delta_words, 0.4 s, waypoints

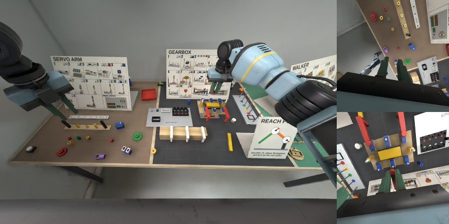R 248 386 482, 1 100 -1, -100 1 3, 13. L -328 280 238, 1 100 0, 60 -1 80, 24. Base. Head 0 49. Camera 1305, 0 76 66, 100 0 0

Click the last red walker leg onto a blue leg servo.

R down 14 near 1 tipaway 0 close 7 L right 0 B500500500
